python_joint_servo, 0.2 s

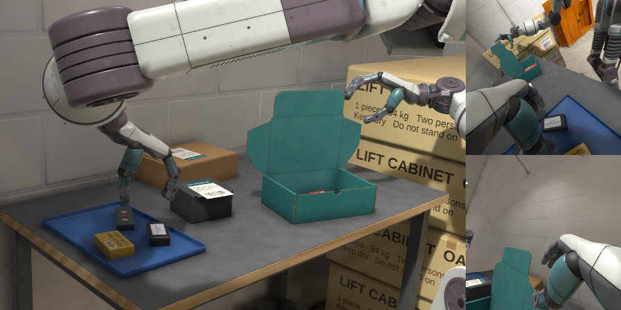R joints 34 24 -11 88 102 -60 -43, 716 -102 259, 8 80 -60, 55 47 69, 67, tips 22 15 153, 29 101 154, 6 102 154. L joints -5 76 -2 97 112 -64 -82, 452 538 116, 0 0 -100, -26 97 0, 80, tips 21 -8 153, 30 -108 155, 5 -108 155. Torso joints 555. Base. Camera -784 747 571, 92 -29 -27, -29 -96 6
right.servo_j([0.590, 0.415, -0.193, 1.544, 1.784, -1.047, -0.757])
right.gripper.move(0.067)
right.move_thumb(0.022, 0.015, 0.153)
right.move_index(0.029, 0.101, 0.154)
right.move_middle(0.006, 0.102, 0.154)
left.servo_j([-0.096, 1.327, -0.036, 1.688, 1.962, -1.121, -1.432])
left.gripper.move(0.080)
left.move_thumb(0.021, -0.008, 0.153)
left.move_index(0.030, -0.108, 0.155)
left.move_middle(0.005, -0.108, 0.155)
torso.move(0.555)
base.move(0.000, 0.000, 0.000)

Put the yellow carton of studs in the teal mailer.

right.servo_j([0.591, 0.415, -0.193, 1.544, 1.783, -1.046, -0.756])
right.move_middle(0.006, 0.103, 0.154)
left.servo_j([-0.289, 1.348, 0.135, 1.619, 2.026, -1.141, -1.535])
left.move_middle(0.005, -0.109, 0.155)
